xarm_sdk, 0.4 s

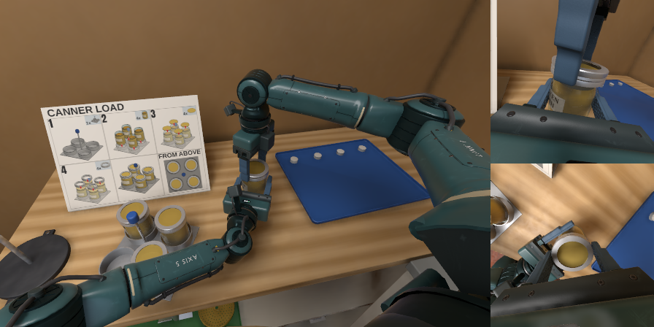R 484 -261 161, -1 -1 -100, 49 -87 0, 71. L 492 -272 109, 75 -67 -1, -67 -75 0, 67. Base. Head -27 40. Camera 105 -39 547, 68 -35 -65, -46 -89 0
right.set_servo_cartesian([484.1, -261.0, 160.8, 179.9, 0.8, 29.1])
right.set_gripper_position(550)
left.set_servo_cartesian([492.1, -272.2, 109.4, -175.4, -89.6, -46.3])
left.set_gripper_position(514)
base.move(0.0, 0.0, 0.0)
head.move(-27.4, 40.4)

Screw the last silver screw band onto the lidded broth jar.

right.set_servo_cartesian([484.1, -261.4, 156.9, 179.8, 0.7, -5.3])
right.set_gripper_position(475)
left.set_servo_cartesian([491.2, -273.1, 112.5, -125.5, -89.8, -96.3])
left.set_gripper_position(438)
head.move(-27.3, 40.3)
